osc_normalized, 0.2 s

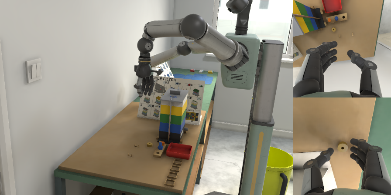R 674 -344 48, 0 0 -100, 2 -100 0, 44, tips 0 -32 145, 23 30 147, 0 30 146, -23 29 146. L 484 349 332, 0 0 -100, 24 97 0, 26, tips 0 23 145, 23 -21 147, 0 -21 147, -23 -21 147. Base. Camera 77 1702 739, 26 -92 -29, -96 -29 4

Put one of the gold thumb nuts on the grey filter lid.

[0.004, -0.003, -0.065, 0.000, 0.000, 0.000, 0.30, 0.000, 0.000, 0.000, 0.000, 0.000, 0.000, 0.000, 0.000, 0.000, 0.000, 0.000, 0.000, 0.000, 0.000, 0.000, 0.000, 0.000, 0.000, 0.59, 0.000, 0.000, 0.000, 0.000, 0.000, 0.000, 0.000, 0.000, 0.000, 0.000, 0.000, 0.000, 0.000, 0.000, 0.000]
